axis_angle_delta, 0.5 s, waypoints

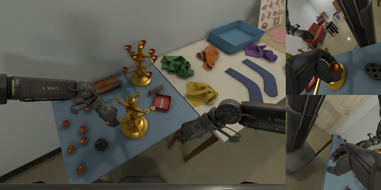R 293 -181 182, 0 0 -100, -26 97 0, 20, tips 13 23 105, 20 56 105, 5 56 106, -8 34 55, -18 33 50. L 382 150 152, 0 0 -100, 47 88 0, 32, tips 13 -16 105, 20 -60 105, 6 -61 106, -8 -36 47, -18 -35 43. Base. Head 0 54. Camera 126 0 731, 58 0 -81, 0 -100 0

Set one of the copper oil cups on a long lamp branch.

right position: 0.0 0.0 0.0; rotation: 0.15 0.78 0.60 0.1; gripper: 2.1; thumb: -0.1 0.0 0.0; index: 0.0 0.0 0.0; middle: 0.0 0.0 0.0; ring: 0.0 0.0 0.0; little: 0.0 0.0 0.0
left position: 0.3 0.0 -0.6; rotation: 0.04 -0.09 0.99 0.6; gripper: 1.8; thumb: 0.1 -1.2 -0.2; index: -0.1 0.6 -0.1; middle: 0.0 0.6 -0.2; ring: 0.0 0.0 0.0; little: 0.1 0.1 0.1
base: 0.0 0.0 0.0
head: 0.1 0.0
